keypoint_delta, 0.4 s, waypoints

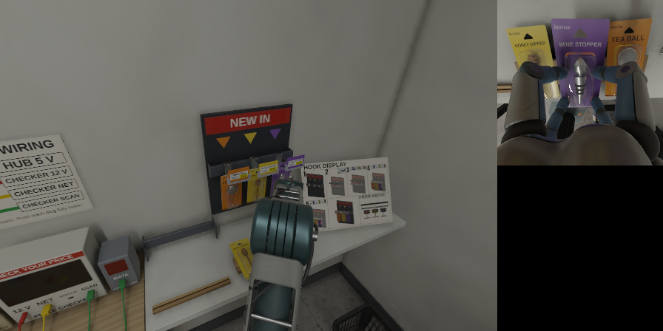R 95 649 545, -5 99 11, 91 10 -41, 67, tips 0 -43 156, 43 0 157, 0 43 157, -43 0 157. Base. Camera 728, 0 50 87, 100 0 0

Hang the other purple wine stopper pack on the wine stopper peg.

R559455460476441580445482610t500519494i470500489m500471489r529500489 B500500500
